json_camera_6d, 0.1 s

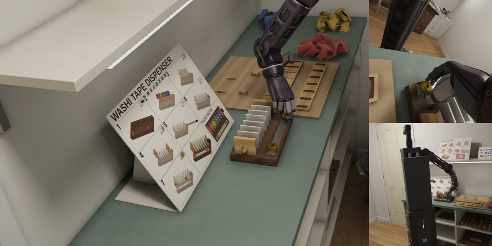R 297 -26 1361, 9 85 52, 28 48 -83, 19, tips 12 23 104, 20 55 105, 6 54 105, -8 33 49, -18 33 44. Base. Camera 785, -14 -84 -53
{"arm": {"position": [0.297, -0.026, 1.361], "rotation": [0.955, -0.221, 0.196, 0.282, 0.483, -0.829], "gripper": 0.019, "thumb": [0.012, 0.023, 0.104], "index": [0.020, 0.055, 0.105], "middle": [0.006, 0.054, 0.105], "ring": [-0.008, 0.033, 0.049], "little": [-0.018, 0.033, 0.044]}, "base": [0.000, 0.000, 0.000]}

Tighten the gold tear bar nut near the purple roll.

{"arm": {"position": [0.298, -0.026, 1.361], "rotation": [0.981, 0.029, -0.190, -0.175, 0.546, -0.819], "gripper": 0.004, "thumb": [0.015, 0.036, 0.100], "index": [0.018, 0.047, 0.103], "middle": [0.005, 0.048, 0.103], "ring": [-0.008, 0.034, 0.048], "little": [-0.018, 0.034, 0.043]}, "base": [0.000, 0.000, 0.000]}
